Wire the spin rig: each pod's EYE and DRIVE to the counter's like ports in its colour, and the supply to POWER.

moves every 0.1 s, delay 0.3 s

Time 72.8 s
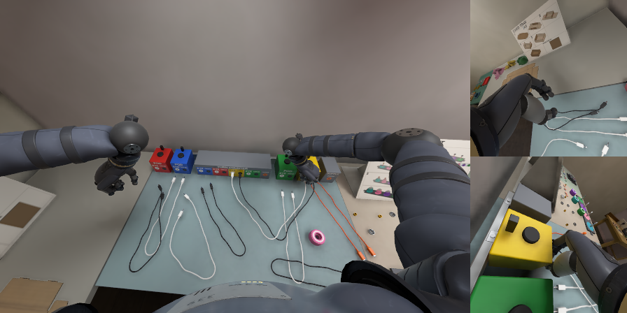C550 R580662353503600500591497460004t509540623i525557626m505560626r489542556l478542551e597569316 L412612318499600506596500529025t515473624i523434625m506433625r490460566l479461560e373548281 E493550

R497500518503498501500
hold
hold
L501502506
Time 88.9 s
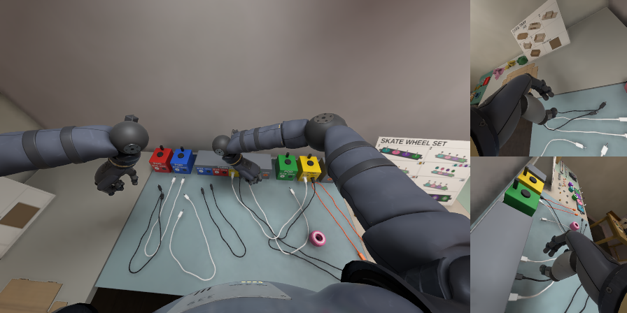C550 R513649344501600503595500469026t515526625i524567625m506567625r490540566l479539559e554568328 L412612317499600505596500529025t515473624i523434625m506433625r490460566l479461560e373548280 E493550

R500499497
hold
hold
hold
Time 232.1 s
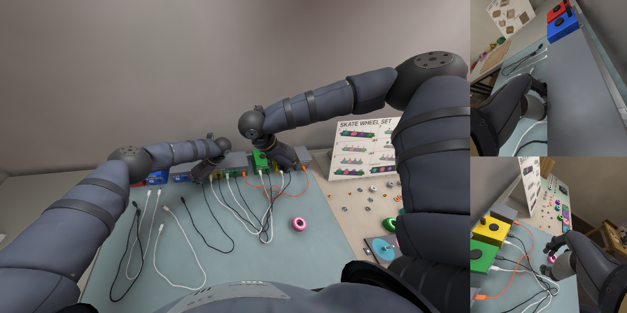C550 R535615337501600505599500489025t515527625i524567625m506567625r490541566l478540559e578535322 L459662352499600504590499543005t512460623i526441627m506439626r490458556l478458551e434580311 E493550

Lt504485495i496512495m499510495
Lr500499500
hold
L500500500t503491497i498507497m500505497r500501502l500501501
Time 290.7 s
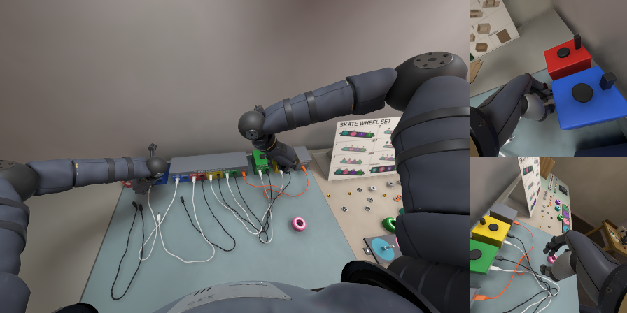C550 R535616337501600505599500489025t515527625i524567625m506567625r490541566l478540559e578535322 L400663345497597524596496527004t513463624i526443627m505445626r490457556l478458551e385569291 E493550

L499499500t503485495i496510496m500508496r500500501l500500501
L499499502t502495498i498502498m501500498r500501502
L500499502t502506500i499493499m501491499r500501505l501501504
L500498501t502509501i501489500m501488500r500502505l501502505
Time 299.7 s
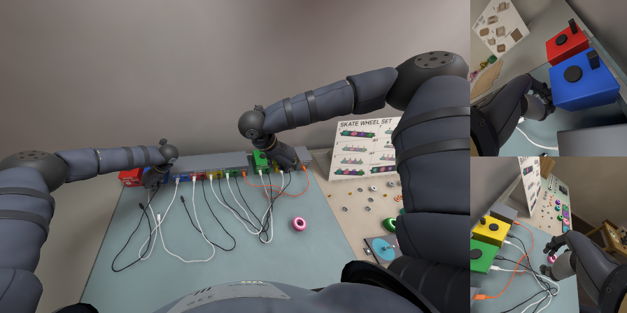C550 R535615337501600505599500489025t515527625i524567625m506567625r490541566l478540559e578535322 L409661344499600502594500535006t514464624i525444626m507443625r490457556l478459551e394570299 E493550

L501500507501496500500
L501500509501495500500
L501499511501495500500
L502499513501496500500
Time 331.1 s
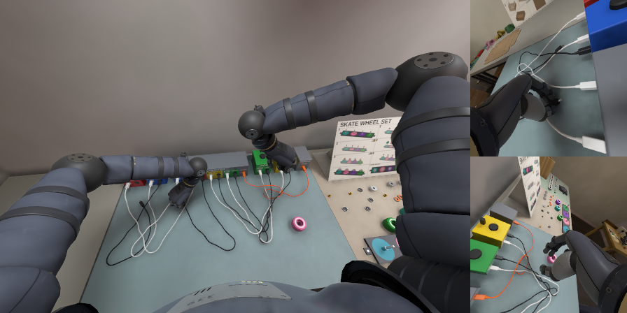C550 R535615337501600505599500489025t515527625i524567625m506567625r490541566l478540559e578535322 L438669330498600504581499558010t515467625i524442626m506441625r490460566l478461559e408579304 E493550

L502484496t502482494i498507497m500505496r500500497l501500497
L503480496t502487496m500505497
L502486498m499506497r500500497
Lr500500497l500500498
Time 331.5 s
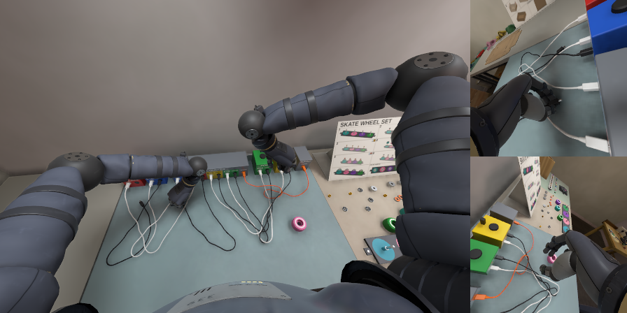C550 R535615337501600505599500489025t515527625i524567625m506567625r490541566l478540559e578535322 L438668329498600504581500558008t515466624i524443626m506442625r490460566l479461559e407578304 E493550

Li499507498l500500498
L500500500m500505498r500500497l500499498
hold
L499499498r500499497l500499498
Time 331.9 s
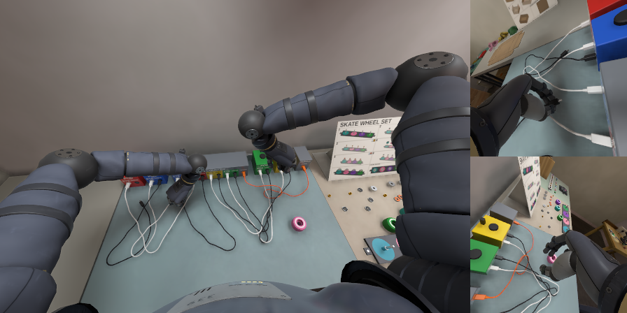C550 R535615337501600505599500489025t515527625i524567625m506567625r490541566l478540559e578535322 L439662328497600504581500558007t515465624i523443625m506442625r490460562l479460556e405575305 E493550

L492496493500497500500
L482493488500493500500
L472492481500488500500r500499498l500499498
L466493476500483500500
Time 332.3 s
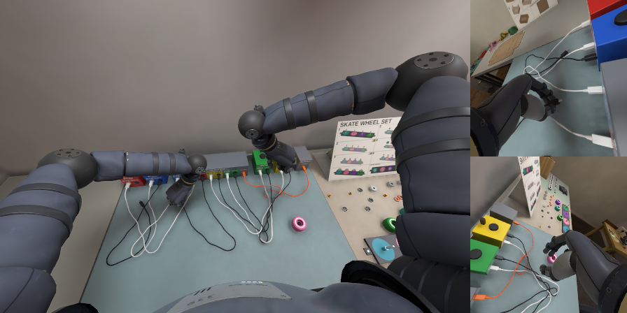C550 R535615337501600505599500489025t515527625i524567625m506567625r490541566l478540559e578535322 L439662328497600504581500558007t515465624i524443626m506442625r490460559l479459553e405575304 E493550

L464495475500480500500
L465497476500479500500r499498499
L466499477500478500500
L466500478500477500500
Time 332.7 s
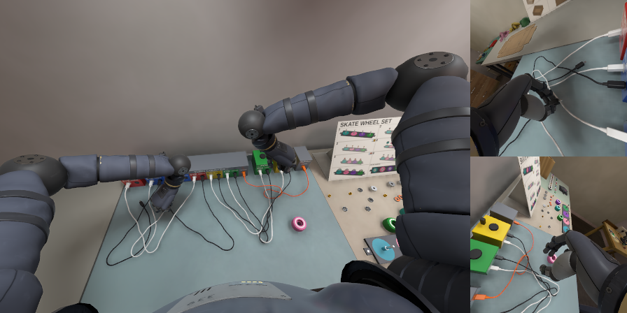C550 R535615337501600505599500489025t515527625i524567625m506567625r490541566l478540559e578535322 L426659319497600504567499574007t515465624i524443626m506442625r490459556l478458551e393572298 E493550

L465501479499477500500
L465501480499477500500
L463503483500477500500
L462504486500477500500
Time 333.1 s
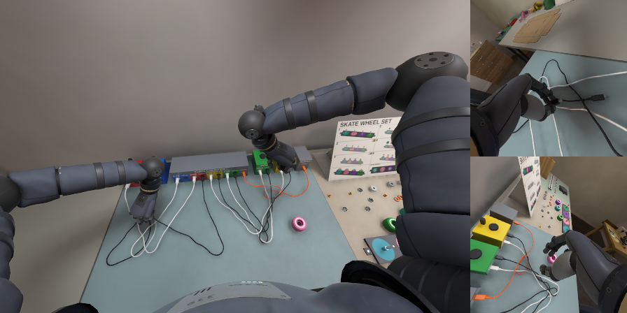C550 R535615337501600505599500489025t515527625i524567625m506567625r490541566l478540559e578535322 L410658309495600503538499593007t515465624i524443626m506442625r490457556l478458551e379571285 E493550

L460506489500479500500
L460509491500480500500e490497482
L465513493500483500500
L472516495500487501500t502486495i499508497
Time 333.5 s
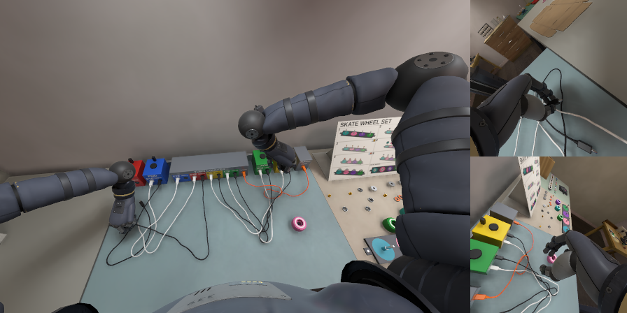C550 R535615337501600505599500489025t515527625i524567625m506567625r490541566l478540559e578535322 L394660302495600501503500600007t515465624i524443626m506442625r489457556l478458551e370570272 E493550

L483517497500492501500t502484495m500506498
L494514499500495500500t501488496i499507497m500505498
L500507500
L501502500t502488496
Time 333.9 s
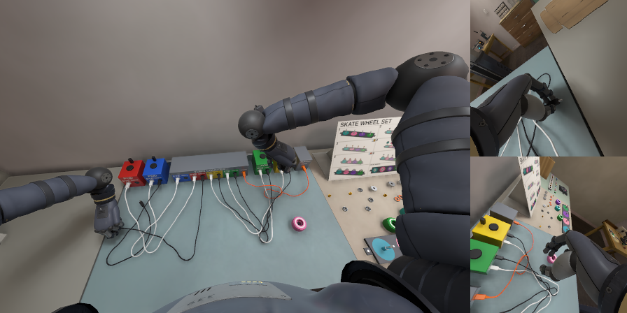C550 R535615337501600505599500489025t515527625i524567625m506567625r490541566l478540559e579535322 L380665299495600499481500598007t515464624i524443626m506442625r489457556l478458551e367570266 E493550

Li498507498
hold
hold
Lt501493498i499503499m500502499r500501502l500501501
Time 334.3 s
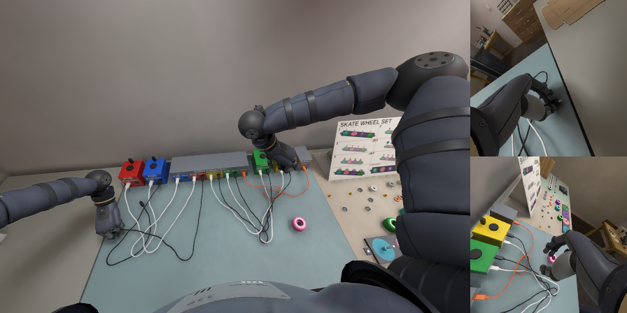C550 R535615337501600505599500489025t515527625i524567625m506567625r490541566l478540559e578535322 L379669299495600499477500597007t514464624i524444625m506442625r489457556l478458551e367572266 E493550

Lt501502499i500496499m500496499r500502506l501502505
Lt501508500i500491499m500492500r500501506l500501506
Lt500509500i500491499m500492500r500502508l501502507
hold
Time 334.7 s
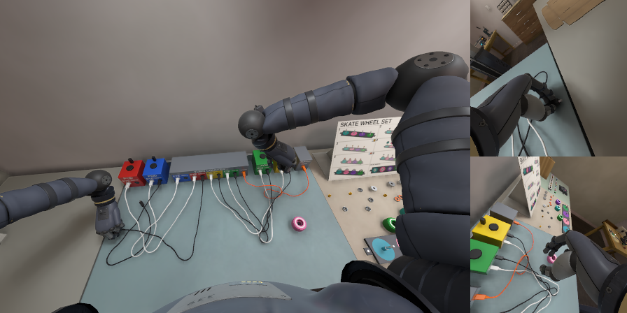C550 R535615337501600505599500489025t515527625i524567625m506567625r490541566l478540559e578535322 L379669299495600499477500597008t515464624i524443626m506441625r490458557l478459551e367572266 E493550

hold
hold
hold
hold
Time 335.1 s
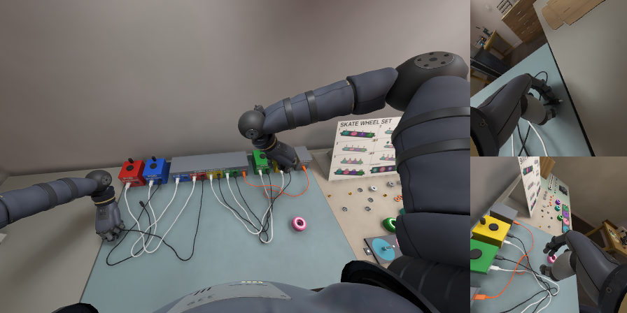C550 R535615337501600505599500489025t515527625i524567625m506567625r490541566l478540559e578535322 L379669299495600499477500597025t515473624i524434625m506433625r490460565l479461559e367572266 E493550

L500498500
L500489500
L501480501500501500500
L504473505500506500500
L509472511500512500500
L514482517500519500500
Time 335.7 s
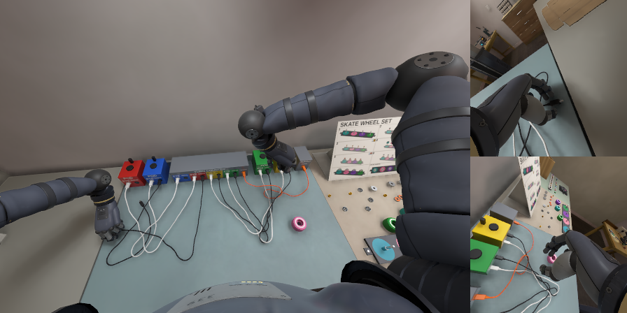C550 R535615337501600505599500489025t515527625i524567625m506567625r490541566l478540559e578535322 L379667299495600499477500597026t515474624i524433625m506433625r490460566l479461559e367571265 E493550

L518495520500524500500
L519501521500526500500
L518502521500526500500
L518502520500526500500
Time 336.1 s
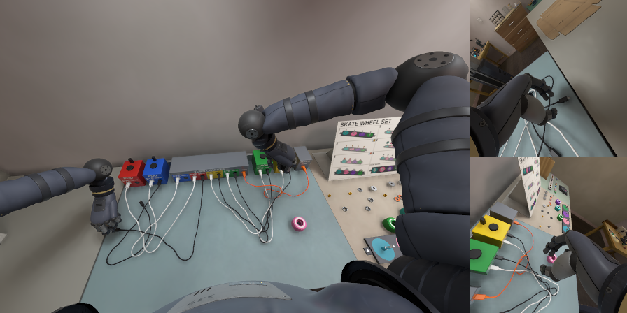C550 R535615337501600505599500489025t515527625i524567625m506567625r490541566l478540559e579535322 L382657302495600500490499599026t515474624i524433625m506433625r490460566l479461559e367567267 E493550

L518502519500526500500e515499523
L517503519500523501500
L515504518500519501500
L511506513500513500500
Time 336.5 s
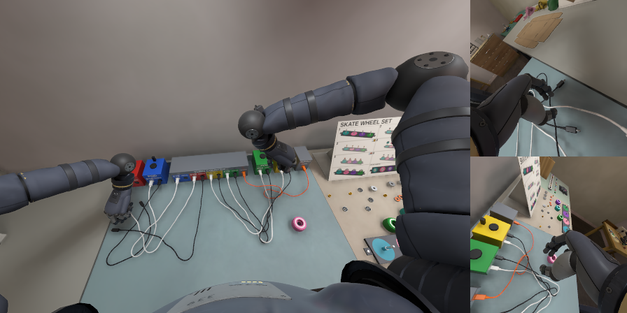C550 R535615337501600505599500489025t515527625i524567625m506567625r490541566l478540559e578535322 L391657313496600502534499594026t515474624i524433625m506433625r490460566l479461559e373568277 E493550

L506507507500508500500
L502505502501504500500
L501502500
hold
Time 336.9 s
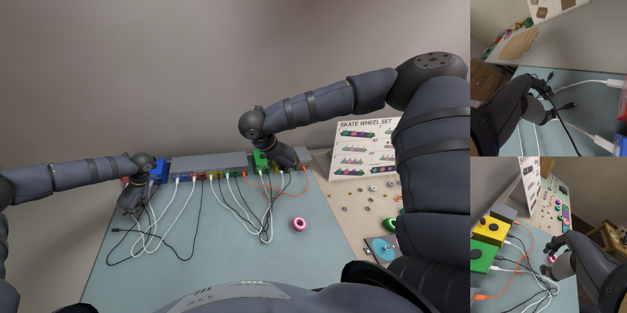C550 R535615337501600505599500489025t515527625i524567625m506567625r490541566l478540559e578535322 L397659320496600503560500580026t515474624i524433625m506433625r490460566l479461559e378569285 E493550

L500500500
hold
hold
hold
L495504505500503500500
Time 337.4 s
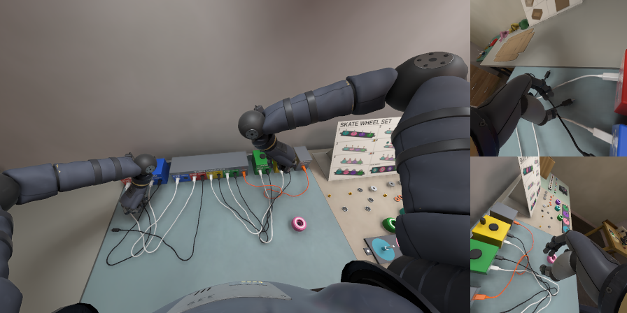C550 R535615337501600505599500489025t515527625i524567625m506567625r490541566l478540559e578535322 L398661321496600504563499578026t515474624i524433625m506433625r490460566l479461559e379569286 E493550

L490509510500505500500
L491512509499504500500
L495513506
L498513503
L500512500
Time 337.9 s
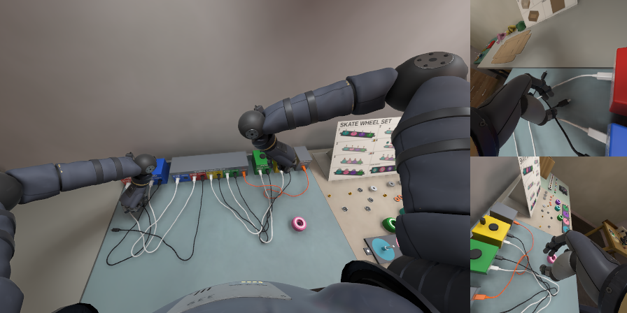C550 R535615337501600505599500489025t515527625i524567625m506567625r490541566l478540559e578535322 L396663323496600504566499575026t515474624i524433625m506433625r490460566l479461559e380570286 E493550

L500509499
L500505500
hold
L500501500i500500501
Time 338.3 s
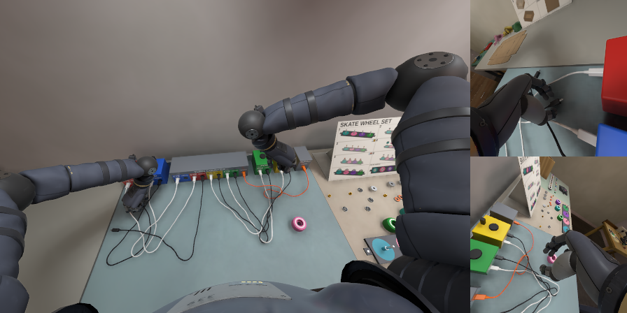C550 R535615337501600505599500489025t515527625i524567625m506567625r490541566l478540559e578535322 L394668325496600503567500574026t515474624i524433625m506433625r490460566l479461559e382574288 E493550

Lm500500501
hold
Lt501496499i499502499m500501500
Lt501490498i499505499m500504499r500499498l500499498
Lt502484496i499507498m500507498r500500497l501500497
Lt501486496i499506498m500507498l501499497
Lt501490497i499505498m500505498r500500497l501499497
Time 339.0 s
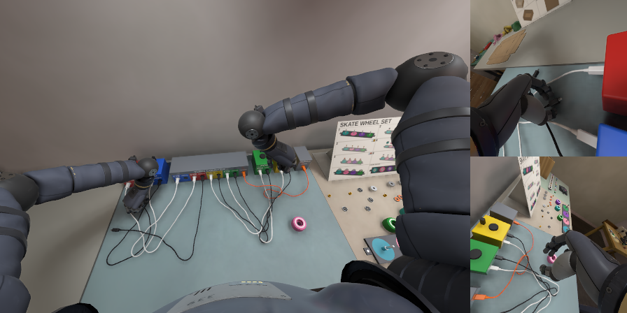C550 R535615337501600505599500489025t515527625i524567625m506567625r490541566l478540559e578535322 L394670325496600503567500574025t515473624i524434625m506433625r490460566l479461559e383574288 E493550

Li499505499m500504499r500500497
Lt500498500i500503500m500501500l500500498
Lm500501500r500499497l500500498
Lt500496500m500502500l500500498
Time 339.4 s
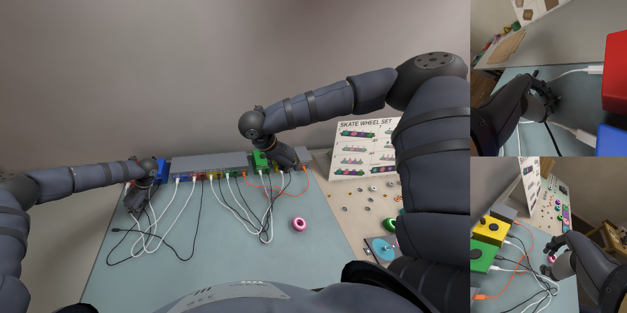C550 R535615337501600505599500489025t515527625i524567625m506567625r490541566l478540559e578535322 L394670325496600503567500574008t516461621i523438624m506439623r490460563l479460556e383574288 E493550

Lt501495499i500503500r500499497l500499498
Lt501494498i500504499m500503499l500499498
Lt501493498m500504499r500499498
L500499500i499505499l500499499
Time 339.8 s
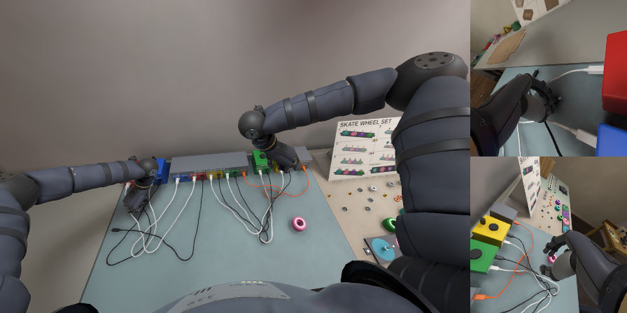C550 R535615337501600505599500489025t515527625i524567625m506567625r490541566l478540559e578535322 L394670325496600503567500574009t516463622i523439624m506439624r490459559l479460553e383574288 E493550

L498496502r500499499
L496491504r500499499
L494484506t501492498m499504499
L494480507
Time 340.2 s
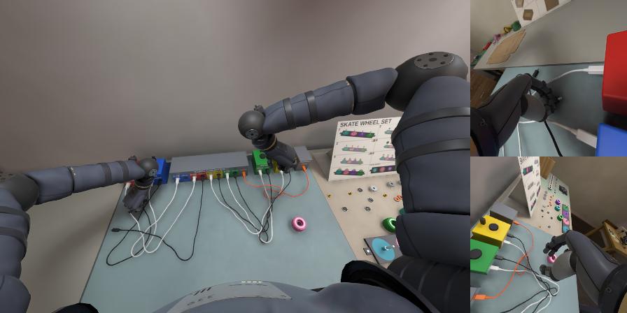C550 R535615337501600505599500489025t515527625i524567625m506567625r490541566l478540559e578535322 L394670325496600503567500574008t516462623i524440625m507440624r490458557l478459551e383574288 E493550

L496486505
Lt501491497i499506498
hold
hold
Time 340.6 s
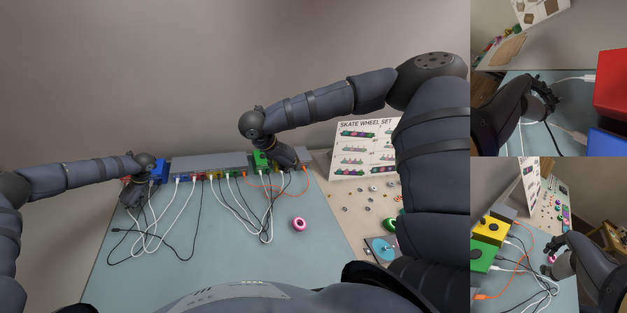C550 R535615337501600505599500489025t515527625i524567625m506567625r490541566l478540559e578535322 L392664327496600503567500574007t516462623i523440625m506440625r490458556l478458551e381571287 E493550

L502490497500499499500
L506480494499498498500t501492497m500505498
L517474491498498498500
L529473489498499498500
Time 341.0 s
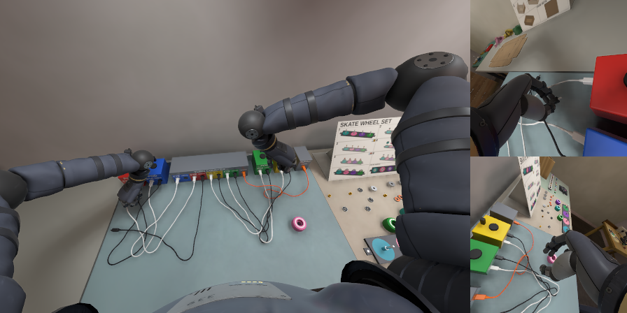C550 R535615337501600505599500489025t515527625i524567625m506567625r490541566l478540559e578535322 L392662327496600503567500574007t516462623i523440625m506440625r490458556l478458551e381570287 E493550

L538481489498502498500
L543492491499507499500t501490497i499507498m500505498
L543499493499513499500t501489497m500506498e516500517
L540503495499517500500t501487495i499508497m500507497
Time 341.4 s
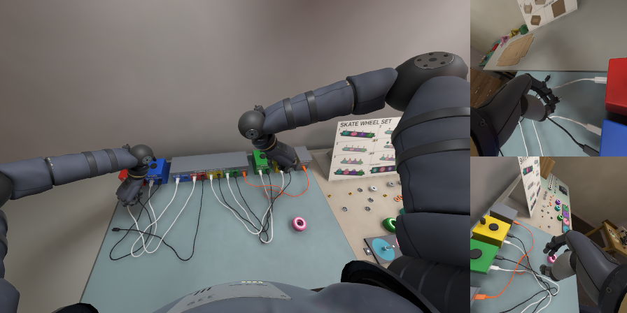C550 R535615337501600505599500489025t515527625i524567625m506567625r490541566l478540559e579535322 L399652324499600502565499576007t516462623i523440625m506441625r490458556l478458551e379566286 E493550

L537505498501518500500t501489496i499507498m500506498
L536506501502519501500t501491497i499506498m500504498r500499500
L536507504503519501500
L535508506504518501500
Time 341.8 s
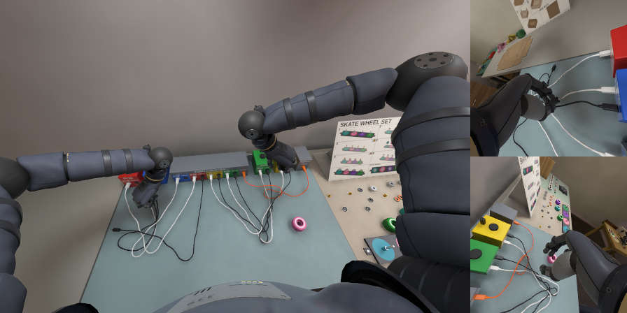C550 R535615337501600505599500489025t515527625i524567625m506567625r490541566l478540559e578535322 L417650321500600500577500563006t516462623i523440625m506442625r490458556l478458551e385566292 E493550

L531509508506516502500
L526509509507513502500
L519506507505509501500
L512504505503505500500
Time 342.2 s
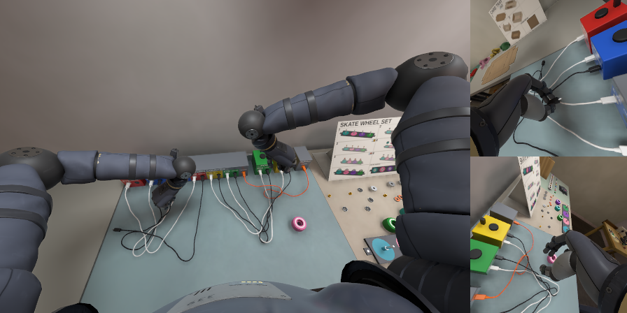C550 R535615337501600505599500489025t515527625i524567625m506567625r490541566l478540559e578535322 L433654322499600505592499539007t515462623i523441625m506441625r490457556l478458551e396569300 E493550

L505502502502503500500
L502501501
hold
L500500500
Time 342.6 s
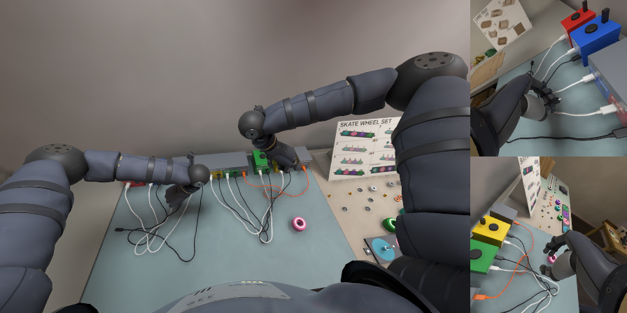C550 R535615337501600505599500489025t515527625i524567625m506567625r490541566l478540559e578535322 L442657326498599513597499525007t515462623i523441625m506441625r490457556l478458551e403571304 E493550

hold
hold
L498502510498499500500
L497504520495497499500
L498506524494497499500
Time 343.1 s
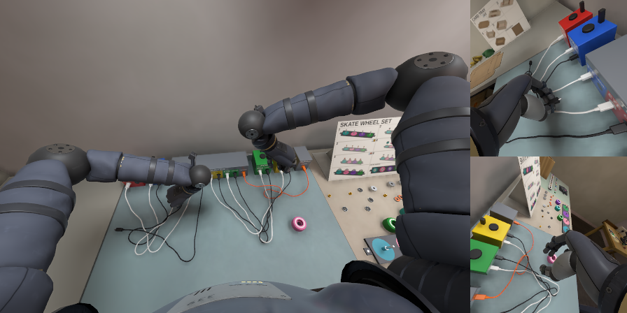C550 R535615337501600505599500489025t515527625i524567625m506567625r490541566l478540559e578535322 L442657326498599514597498523007t515462623i523441625m506441625r490457556l478458551e404571304 E493550

L498506525494497499500
L498506527494496499500
L497506528494496499500
L497504524496498500500m500505498
